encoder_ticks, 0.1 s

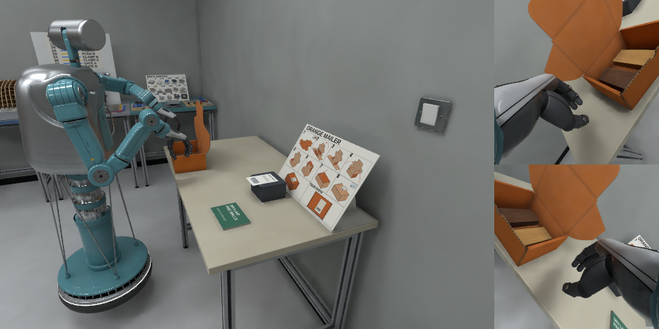R joints 15 5 0 133 -164 99 173, 443 -201 914, 8 3 -100, 95 30 8, 38, tips 15 20 125, 21 73 125, 4 73 125. L joints 72 64 -84 134 32 -64 66, 443 202 914, 8 -2 -100, -96 26 -9, 24, tips 15 -28 124, 21 -66 126, 4 -67 126. Torso joints 299. Base. Camera 343 -1380 1366, 31 87 -40, 94 -33 1
2218,2108,2046,3564,184,3176,4013,38,15,20,125,21,73,125,4,73,125,2869,2774,1087,3571,2413,1322,2798,24,15,-28,124,21,-66,126,4,-67,126,299,0,0,2048

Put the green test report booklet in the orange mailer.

2219,2112,2057,3558,192,3172,4008,39,15,19,125,21,75,125,4,75,125,2869,2774,1087,3571,2413,1321,2798,24,16,-27,124,21,-67,126,4,-67,126,299,0,0,2048
